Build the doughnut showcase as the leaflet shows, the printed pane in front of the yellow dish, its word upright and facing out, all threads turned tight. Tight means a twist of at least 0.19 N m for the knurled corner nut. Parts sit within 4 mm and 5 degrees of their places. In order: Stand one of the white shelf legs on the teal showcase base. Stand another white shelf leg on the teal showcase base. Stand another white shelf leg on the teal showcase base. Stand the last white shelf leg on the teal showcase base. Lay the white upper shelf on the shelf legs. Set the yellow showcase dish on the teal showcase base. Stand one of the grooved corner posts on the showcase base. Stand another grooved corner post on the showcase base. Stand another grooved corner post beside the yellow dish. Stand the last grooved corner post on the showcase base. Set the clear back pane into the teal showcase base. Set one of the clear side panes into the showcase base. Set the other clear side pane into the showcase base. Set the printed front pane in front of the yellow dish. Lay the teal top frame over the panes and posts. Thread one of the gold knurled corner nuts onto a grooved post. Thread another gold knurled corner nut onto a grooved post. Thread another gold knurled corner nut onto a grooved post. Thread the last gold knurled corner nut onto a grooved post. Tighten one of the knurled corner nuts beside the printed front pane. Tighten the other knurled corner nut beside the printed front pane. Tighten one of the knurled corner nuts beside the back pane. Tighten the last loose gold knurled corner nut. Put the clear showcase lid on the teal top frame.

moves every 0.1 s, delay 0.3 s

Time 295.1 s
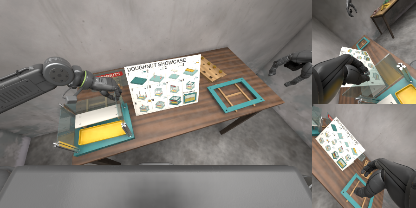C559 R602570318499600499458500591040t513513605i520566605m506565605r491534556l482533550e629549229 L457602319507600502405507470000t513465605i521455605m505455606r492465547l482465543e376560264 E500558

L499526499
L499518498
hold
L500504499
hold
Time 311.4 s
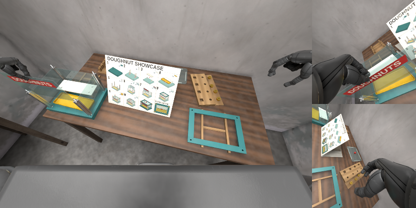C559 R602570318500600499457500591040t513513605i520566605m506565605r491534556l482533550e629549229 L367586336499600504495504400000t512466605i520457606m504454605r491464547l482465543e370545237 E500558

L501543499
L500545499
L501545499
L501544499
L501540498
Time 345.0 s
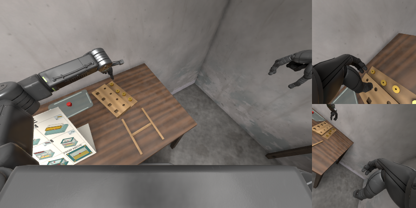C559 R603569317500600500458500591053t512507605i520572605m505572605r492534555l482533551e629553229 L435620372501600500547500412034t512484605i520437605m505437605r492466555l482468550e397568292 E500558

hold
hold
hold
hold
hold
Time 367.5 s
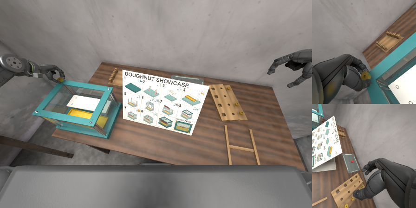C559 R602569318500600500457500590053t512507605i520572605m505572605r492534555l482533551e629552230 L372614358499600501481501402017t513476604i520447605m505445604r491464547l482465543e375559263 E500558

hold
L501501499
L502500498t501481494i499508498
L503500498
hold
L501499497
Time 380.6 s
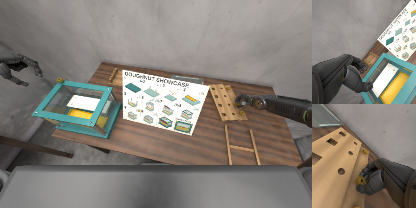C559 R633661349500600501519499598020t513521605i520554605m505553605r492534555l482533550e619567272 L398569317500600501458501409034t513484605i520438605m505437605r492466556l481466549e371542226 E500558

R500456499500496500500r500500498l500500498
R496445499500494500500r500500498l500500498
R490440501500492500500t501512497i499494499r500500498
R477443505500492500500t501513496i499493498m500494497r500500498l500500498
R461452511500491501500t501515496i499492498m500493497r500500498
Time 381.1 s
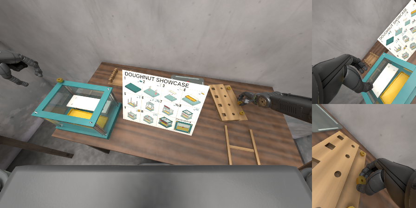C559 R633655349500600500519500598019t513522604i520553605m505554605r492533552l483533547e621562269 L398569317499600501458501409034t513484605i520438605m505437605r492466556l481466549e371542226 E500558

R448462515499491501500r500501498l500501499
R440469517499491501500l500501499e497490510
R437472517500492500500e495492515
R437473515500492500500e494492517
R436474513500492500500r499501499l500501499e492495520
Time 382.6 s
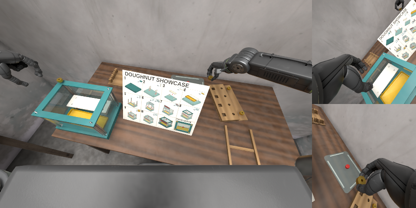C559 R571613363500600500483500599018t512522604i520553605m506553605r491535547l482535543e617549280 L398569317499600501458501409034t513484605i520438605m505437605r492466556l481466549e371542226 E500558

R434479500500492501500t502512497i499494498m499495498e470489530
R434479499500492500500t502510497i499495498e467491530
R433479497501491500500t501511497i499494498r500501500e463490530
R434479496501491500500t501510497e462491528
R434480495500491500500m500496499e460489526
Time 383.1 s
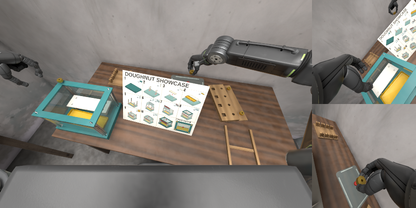C559 R544605364500600500472500596018t513522604i520553605m505554605r491536547l482535543e606546292 L398570317500600501458501409034t513484605i520438605m505437605r492466556l481466549e372542225 E500558

R434481493500492501500t501512497m500495498
R434481492500492501500t500510498m500496499
R434481491500492501500
R435481489500492500500
R435481488501491500500e450491516
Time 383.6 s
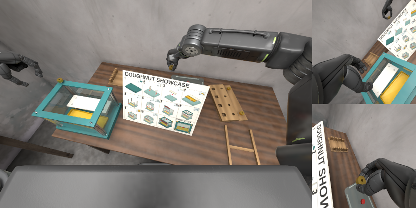C559 R517596363500600500460501592019t513522604i520553605m505553605r491536547l482535543e591542303 L398569317499600501458501409034t513484605i520438605m505437605r492466556l481466549e372542225 E500558

R435482486501491500500e449490513
R435483485501491501500e449490510
R435483484500492501500t501512497m500495498
R435484483500492501500t501514496i499493498m500494497
R436484481500492501500t501515496i499492498
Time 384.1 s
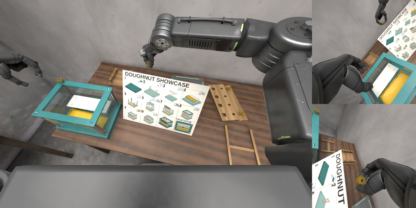C559 R489589359501600500450501586019t513522604i520553605m505554605r491536547l482535543e572538311 L398569317500600501458501409034t513484605i520438605m505437605r492466556l481466549e372542225 E500558

R436486480501492501500
R436487479501492501500m500494498e442497495
R437492478501492500500e442498491
R439498477501491500500
R451514481501491500500e455518491
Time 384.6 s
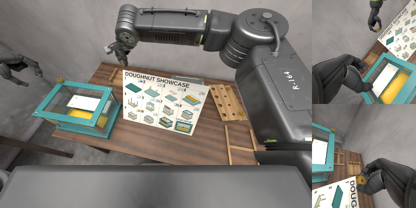C559 R462583353500600499440501580018t512522604i520553605m505553605r491536547l482535543e550536313 L398569317500600501458501409034t513484605i520438605m505437605r492466556l481466549e372542225 E500558

R470536487501491501500e472533497
R488554494500492501500e490544501
R499563499500492501500e498550501
R503560499500493501500e499547500
R502550499e500541497
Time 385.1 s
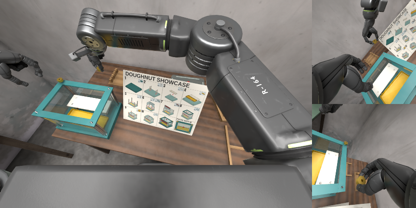C559 R440585345501600500430501572018t512522604i520553605m505554605r491536547l482535543e530540310 L398569317500600501458501409034t513484605i520438605m505437605r492466556l481466549e373542226 E500558

R501534498e498528497
R501519498501499500500t502510498i499494498m500496499e499517497
hold
hold
hold
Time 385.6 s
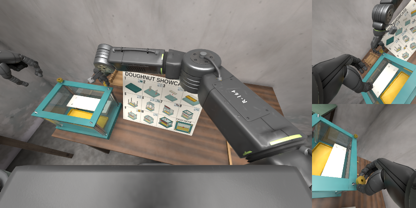C559 R439608345500600500425500566018t512522604i520553605m505554605r491536547l482535543e529557309 L398569317500600501458501409034t513484605i520438605m505437605r492466556l481466549e372542225 E500558

hold
hold
hold
R502498499
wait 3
R500500499501499500500
R499501499
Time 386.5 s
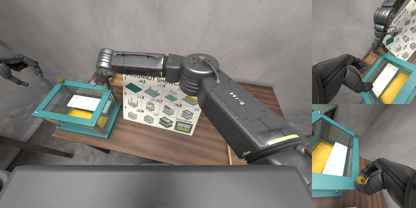C559 R439609345500600500424500565019t513522605i520553605m505554606r491536547l482535543e530559309 L398569317500600501458501409034t513484605i520438605m505437605r492466556l481466549e372542226 E500558

R499502499502499500500
R499502499
R500503498
R501503498
R501503498
R501503499
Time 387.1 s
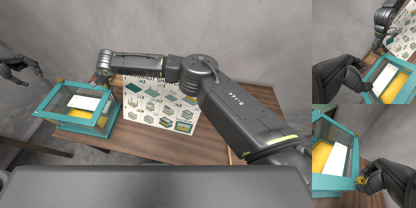C559 R439610345500600502424499565019t513522605i520553605m505554606r491536547l482535543e529559309 L398569317500600501458501409034t513484605i520438605m505437605r492466556l481466549e372542226 E500558

R501504499
R501505499
R501499499t501512497m500495498
Rt501513497i498493498
hold
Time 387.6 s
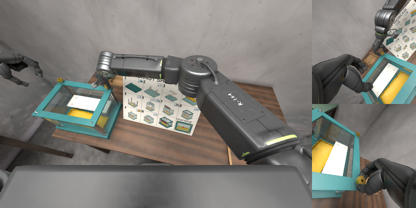C559 R438612345500600502424499565019t513522605i520553605m505554606r491536547l482535543e529560309 L398569317500600501458501409034t513484605i520438605m505437605r492466556l481466549e372542226 E500558

hold
hold
hold
hold
R502500499t501514496m500494498
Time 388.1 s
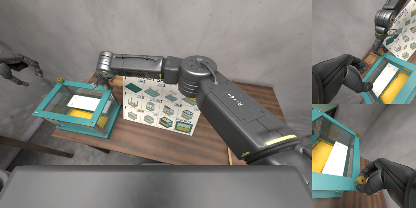C559 R438612345500600502424499565018t513522605i519553605m505553605r491536547l482535543e529560309 L398569317500600501458501409034t513484605i520438605m505437605r492466556l481466549e372542226 E500558

Ri499492497
R502501499
R501502499
hold
R501501499t501515495m500493497
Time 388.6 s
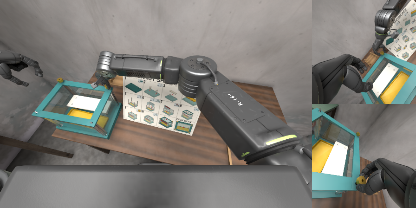C559 R438612345500600502424499565018t513522605i519553605m505553605r491536547l482535543e529560309 L398569317500600501458501409034t513484605i520438605m505437605r492466556l481466549e372542226 E500558

Rt501517495i499491497
R502500499t501519494i499490497m500492497
R502499499t501520493m500491496
hold
R500498498i498490496
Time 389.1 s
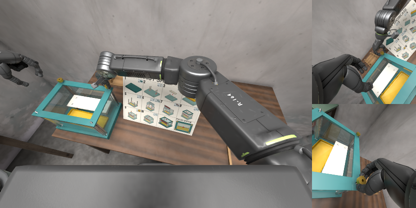C559 R438612346500600502424499565018t513522604i520552605m505553605r491536547l482535543e529560309 L398569317500600501458501409034t513484605i520438605m505437605r492466556l481466549e372542226 E500558

Rt501516495i498491497m499492497
R500498499t501513497i498492498m500494498
R500500499
R501501499
R501502499
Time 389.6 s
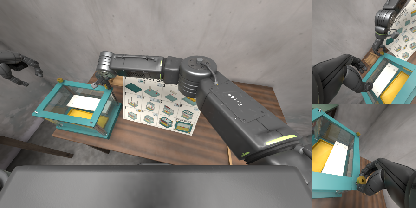C559 R438612345500600502424499565017t512523604i520552605m505554605r491536547l482535543e529560309 L398569317500600501458501409034t513484605i520438605m505437605r492466556l481466549e372542226 E500558

hold
Rt502517495i499492497m499493497
R502501499t502519494i499491496m499492496
R503499500t502520493i499490496m499491496
R503499501
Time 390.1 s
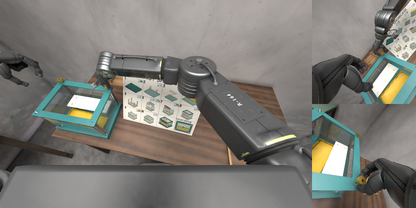C559 R438612346500600502424499565018t512522604i520552605m506554605r491536547l482535543e528560309 L398569317500600501458501409034t513484605i520438605m505437605r492466556l481466549e372542226 E500558

hold
R502498499t502517495i498492497m500493497
R503498498t502514497i498493498m500494498
R502500498
hold
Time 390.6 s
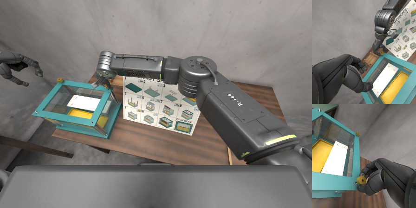C559 R438612346500600502424499565017t512523604i521552605m505553605r491536547l482535543e529560309 L398569317500600501458501409034t513484605i520438605m505437605r492466556l481466549e372542226 E500558

R501502498t501514496
Rt501515495i499492497
Rt501517495i499491497m500492497
R500500499t502519494i498490497m500491497
R501499498t502520494
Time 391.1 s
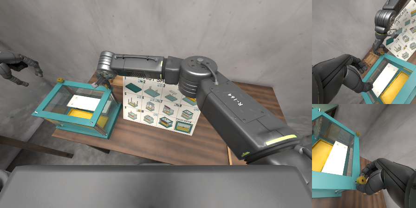C559 R439612346500600502424499565018t513522605i520552605m505554605r491536547l482535543e529560309 L398569317500600501458501409034t513484605i520438605m505437605r492466556l481466549e372542226 E500558

R502499498i498490496
R502500498m500491496
R502501498
Rt501514496i499493498m500494498
R502502498t501515496i499492498m500494498
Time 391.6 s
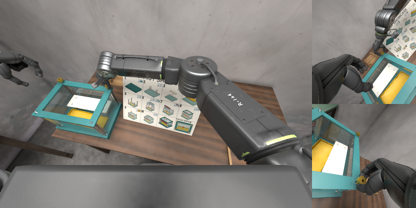C559 R439612346500600502424499565017t513523604i519552605m505553605r491536547l482535543e529560309 L398569317500600501458501409034t513484605i520438605m505437605r492466556l481466549e372542226 E500558

R501501498t502517495i499491497m500493497
R499500498t502519494i498490496m500491496
R499500497t502520493i498489496
R500499498
R499498498i498490497
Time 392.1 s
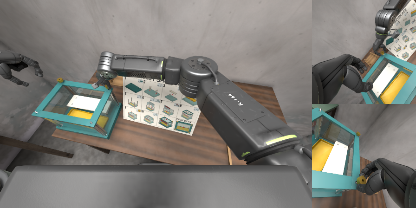C559 R439612345500600502424499565018t513523604i520552605m505554605r491536547l482535543e529561309 L398569317500600501458501409034t513484605i520438605m505437605r492466556l481466549e372542226 E500558

hold
R499498498t502517495i498491497m499492497
R500497499t501513497i499492498m499494498
R500498500
R501499500
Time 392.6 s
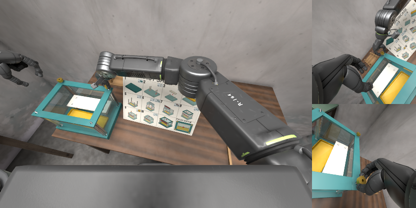C559 R438612345500600502424499565017t513523604i520552605m506554605r491536547l482535543e529560309 L398569317500600501458501409034t513484605i520438605m505437605r492466556l481466549e372542226 E500558

R501501500
R501502499
R501502499
R501502499
R502502499t502516495i499492497m500493497
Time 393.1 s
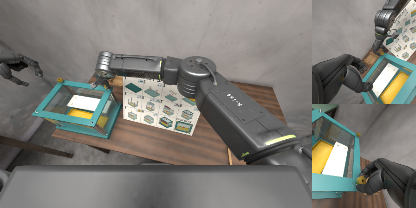C559 R438612345500600502424499565018t513522605i520552605m505553605r491536547l482535543e528560309 L398569317500600501458501409034t513484605i520438605m505437605r492466556l481466549e372542226 E500558

R502501499t502519494i498491496m500492497
R502499501t502520493i498490496m500491496
hold
R502499501m500491497
R502498501t502517495i499491497m500493497
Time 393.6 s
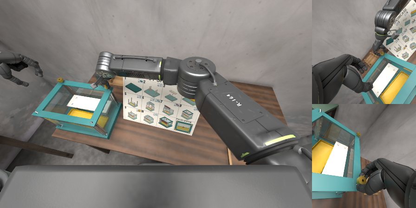C559 R438612345500600502424499565017t512523604i520552605m505553605r491536547l482535543e528561309 L398569317500600501458501409034t513484605i520438605m505437605r492466556l481466549e372542226 E500558

Rt502513496i499493497m500494498
R502500499i499493498
hold
R501502498t501514496
hold
